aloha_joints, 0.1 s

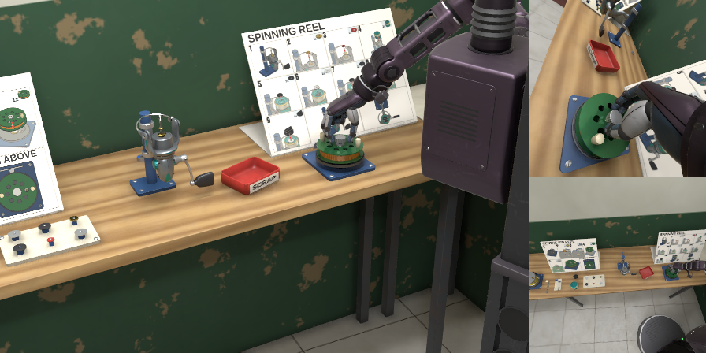R joints 109 54 -145 102 77 -13 23, 506 -228 831, 0 0 -100, 83 56 0, 26, tips 13 20 105, 19 59 106, 5 58 105, -8 34 55, -18 33 49. Torso joints 627. Base. Camera -491 1082 1620, 60 -64 -48, -73 -68 -2
[1.894, 0.937, -2.526, 1.774, 1.336, -0.230, 0.404, 0.33, 0.013, 0.020, 0.105, 0.019, 0.059, 0.106, 0.005, 0.058, 0.105, -0.008, 0.034, 0.055, -0.018, 0.033, 0.049, 0.627, 0.000, 0.000, 0.000]

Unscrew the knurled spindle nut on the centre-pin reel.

[1.753, 1.021, -2.293, 1.847, 0.937, -0.461, 0.863, 0.33, 0.013, 0.020, 0.105, 0.019, 0.059, 0.106, 0.005, 0.058, 0.105, -0.008, 0.034, 0.055, -0.018, 0.033, 0.050, 0.627, 0.000, 0.000, 0.000]
